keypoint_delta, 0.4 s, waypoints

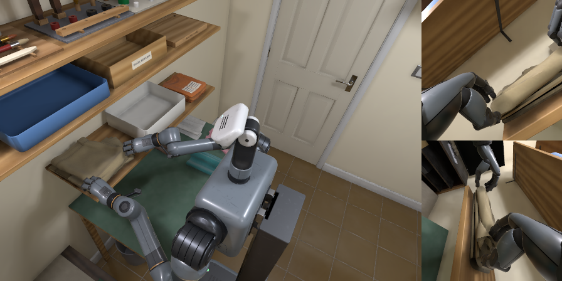R -310 963 861, -60 73 34, -75 -36 -55, 41, tips 17 18 124, 26 75 124, 6 75 124, -15 75 121. L -428 962 646, -65 65 38, 58 76 -31, 30, tips 17 -23 123, 26 -70 125, 6 -70 124, -14 -65 121. Base. Camera 1365, 5 71 70, 100 -7 0

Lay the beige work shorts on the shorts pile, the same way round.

R522492529509508489512513499t500500500i500500500r500500500 L517490491518516492503507500t500505500i500496500m500495500r499490500 B500500500
